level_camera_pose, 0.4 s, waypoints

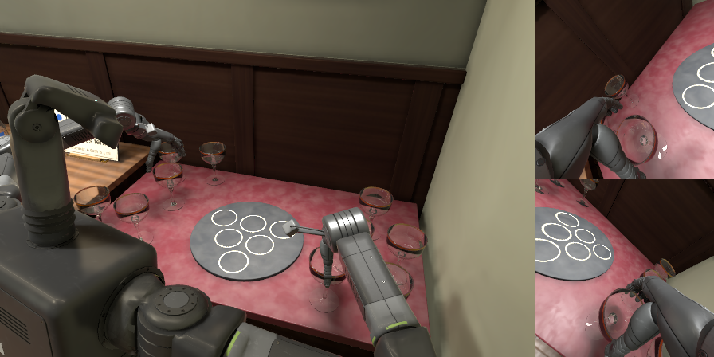R 146 611 585, 1 100 0, 15 0 99, 93, tips 15 -12 123, 21 96 125, 4 97 125, -12 93 122, -27 94 108. L -324 567 979, 0 100 0, -62 0 -78, 96, tips 15 19 120, 21 -112 120, 4 -113 122, -13 -114 118, -29 -111 97. Base. Camera 742, 0 54 84, 100 -1 0
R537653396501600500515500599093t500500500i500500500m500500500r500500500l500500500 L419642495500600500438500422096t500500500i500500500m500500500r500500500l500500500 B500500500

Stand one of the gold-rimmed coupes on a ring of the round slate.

R537653396501600500515500599077t501515504i500488500m500492500r500494500l500495502 Lm500499500
